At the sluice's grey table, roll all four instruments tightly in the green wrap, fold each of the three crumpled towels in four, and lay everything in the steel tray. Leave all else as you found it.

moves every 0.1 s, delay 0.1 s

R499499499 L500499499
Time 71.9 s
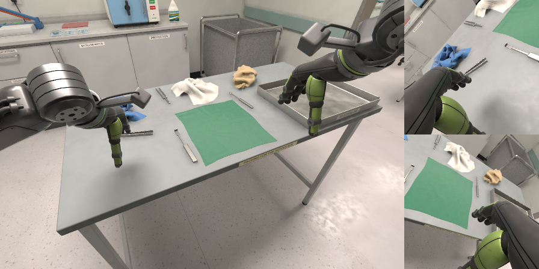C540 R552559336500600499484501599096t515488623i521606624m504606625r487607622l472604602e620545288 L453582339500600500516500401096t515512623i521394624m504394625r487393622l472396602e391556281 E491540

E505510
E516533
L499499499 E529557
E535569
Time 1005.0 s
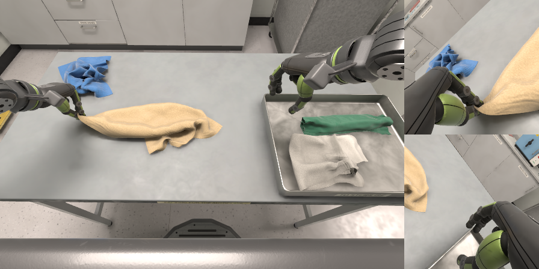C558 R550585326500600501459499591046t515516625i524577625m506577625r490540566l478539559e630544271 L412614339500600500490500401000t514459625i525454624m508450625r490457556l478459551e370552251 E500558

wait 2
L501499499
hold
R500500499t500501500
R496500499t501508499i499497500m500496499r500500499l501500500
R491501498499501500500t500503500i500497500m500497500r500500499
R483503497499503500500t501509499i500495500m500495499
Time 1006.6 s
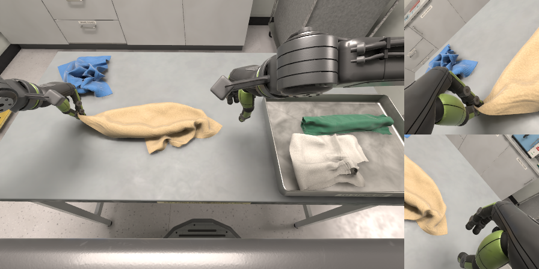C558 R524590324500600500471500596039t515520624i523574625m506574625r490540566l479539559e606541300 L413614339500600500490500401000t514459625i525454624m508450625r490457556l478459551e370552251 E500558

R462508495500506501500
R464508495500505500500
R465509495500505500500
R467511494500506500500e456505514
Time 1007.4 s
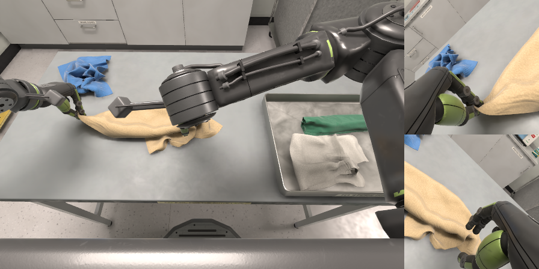C558 R491600319501600500490500600040t515520624i523574625m506574625r490540566l479539559e567544316 L413614339500600500490500401000t514459625i525454624m508450625r490457556l478459551e370552251 E500558

R473515493501506501500
R475513493500505500500
R479510494500504500500e474514498
R486507495500503500500e482516497 Le499498501
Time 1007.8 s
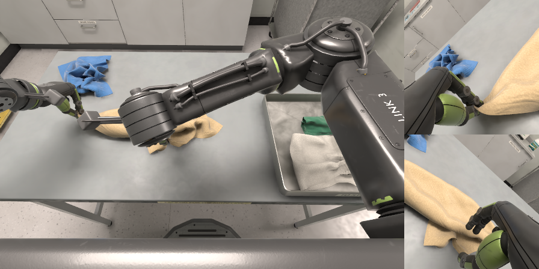C558 R478606317500600500498500600040t515520624i523574625m506574625r490540566l479539559e551550317 L413613339500600500490500401000t514459625i525454624m508450625r490457556l478459551e370551251 E500558

R492504497e490515498
hold
hold
hold
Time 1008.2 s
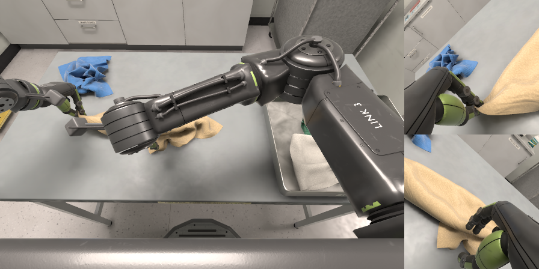C558 R474609315501600500501500600040t515520624i523574625m506574625r490540566l479539559e546556316 L413614339500600500490500401000t514459625i525454624m508450625r490457556l478459551e370551251 E500558

hold
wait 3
R502499499
hold
hold
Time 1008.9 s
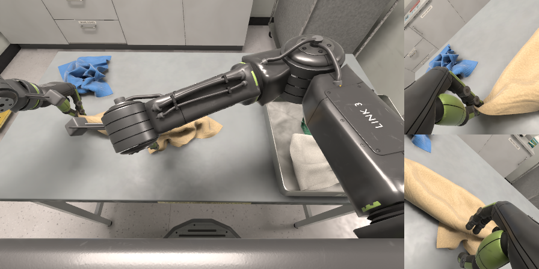C558 R474609315500600500501500600040t515520624i523574625m506574625r490540566l479539559e546555316 L413614339500600500490500401000t514459625i525454624m508450625r490457556l478459551e370551251 E500558

hold
R501500499500502500500t500503500i500499500m500499500
R500501499500505500500t501512498i500495499m500495499r500500498l500500499
R500502498500508500500t500504500i500498500m500499500r500500499l500499500
R500504498501511500500t501513497i500493499m500494498r500500498l500500499
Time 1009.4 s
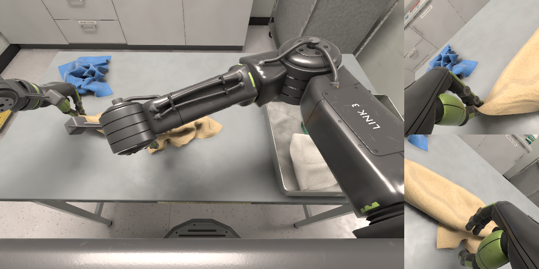C558 R474609315501600500506500600031t516526624i523571625m506572624r490540566l479539559e545556316 L413614339500600500490500401000t514459625i525454624m508450625r490457556l478459551e370551251 E500558

R499505498501514500500t499500500i500499500m500499500r500500501l500500501
R499506498501516500500t500509498i500495499m500495499r500500498l500500499
R499506497501517500500t499492502i500502501m500501502r500500501l500500501
R499507497500518500500e482507494
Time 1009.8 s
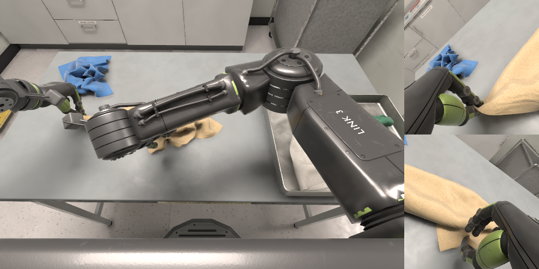C558 R473612315501600501527499596021t515532622i523567624m506568624r490540565l479539559e540560314 L413614339500600500490500401000t514459625i525454624m508450625r490457556l478459551e370551251 E500558

R499506498500518500500e483499495
R499506498501517500500e482494495
R499506498501516500500e482492495
R498506498501516500500e482494494
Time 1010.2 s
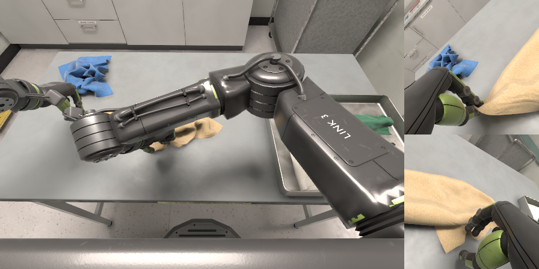C558 R472615314501600502552498586031t515524624i524570625m506570626r490540566l479539559e533560312 L413614339500600500490500401000t514459625i525454624m508450625r490457556l478459551e370551251 E500558

R499507499500513500500e487499495
R500507500500510500500e491502496
R500508502500506500500e495505497
R500508503500503500500e496508497
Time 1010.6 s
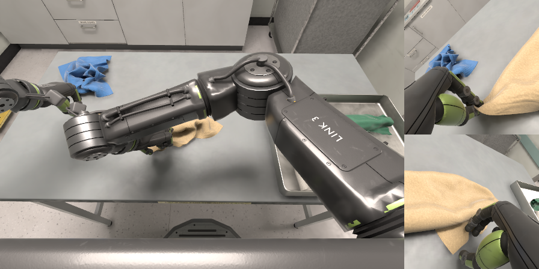C558 R472619315502600502566497575032t515523624i523570625m506570626r490540566l479539559e528559310 L413614339500600500490500401000t514459625i525454624m508450625r490457556l478459551e371551251 E500558

R500507504e499509498
R501506505e498509498
R501504506
R501502506
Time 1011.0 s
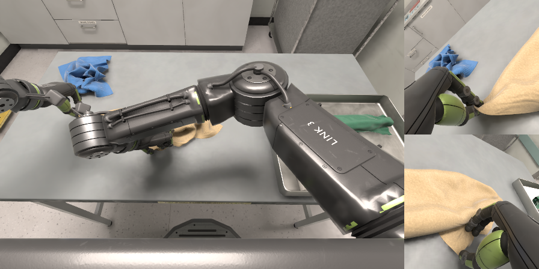C558 R471622317502600502568497574032t515523624i523570625m506570626r490540566l479539559e528563310 L413614339500600500490500401000t514459625i525454624m508450625r490457556l478459551e371552251 E500558

R501501504
R501500502e500505499
R501501500e499508498
R501503499e499507498
